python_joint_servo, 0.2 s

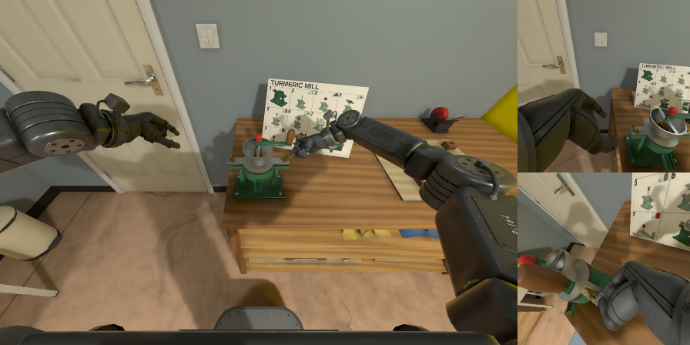R joints 78 37 -88 61 137 -66 19, 582 -115 169, -60 71 -37, 77 38 -52, 0, tips 18 37 67, 15 38 104, 5 37 62, -8 34 56, -19 33 50. L joints 131 78 -120 133 69 -48 98, 487 200 323, 20 -62 -76, -95 -31 0, 23, tips 13 -15 104, 13 -64 105, 5 -36 62, -8 -34 56, -18 -33 50. Torso joints 730. Base. Head 0 49. Camera 142 -2 597, 65 0 -76, 0 -100 0
right.servo_j([1.353, 0.646, -1.540, 1.056, 2.398, -1.147, 0.340])
right.gripper.move(0.000)
right.move_thumb(0.018, 0.037, 0.067)
right.move_index(0.015, 0.038, 0.104)
right.move_middle(0.005, 0.037, 0.062)
right.move_ring(-0.008, 0.034, 0.056)
right.move_little(-0.019, 0.033, 0.050)
left.servo_j([2.283, 1.360, -2.102, 2.319, 1.213, -0.835, 1.703])
left.gripper.move(0.023)
left.move_thumb(0.013, -0.015, 0.104)
left.move_index(0.013, -0.064, 0.105)
left.move_middle(0.005, -0.036, 0.062)
left.move_ring(-0.008, -0.034, 0.056)
left.move_little(-0.018, -0.033, 0.050)
torso.move(0.730)
base.move(0.000, 0.000, 0.000)
head.move(0.000, 0.850)

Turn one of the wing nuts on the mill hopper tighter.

right.servo_j([1.350, 0.650, -1.546, 1.082, 2.393, -1.141, 0.349])
right.gripper.move(0.001)
right.move_index(0.013, 0.044, 0.106)
right.move_little(-0.019, 0.033, 0.051)
left.servo_j([2.287, 1.368, -2.100, 2.323, 1.217, -0.838, 1.698])
left.move_middle(0.005, -0.036, 0.063)
left.move_little(-0.017, -0.033, 0.049)
head.move(0.002, 0.850)
